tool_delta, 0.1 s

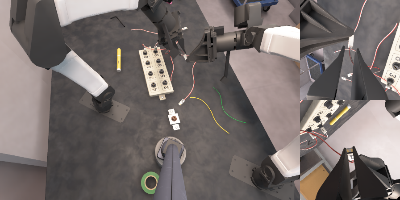R 145 469 393, -93 35 14, -28 -42 -86, 10. L 112 438 400, 58 81 9, -81 58 -2, 17. Camera 593, 0 90 44, 100 0 0

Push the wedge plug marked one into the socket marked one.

R500500500500500500490 L499498505501498499500
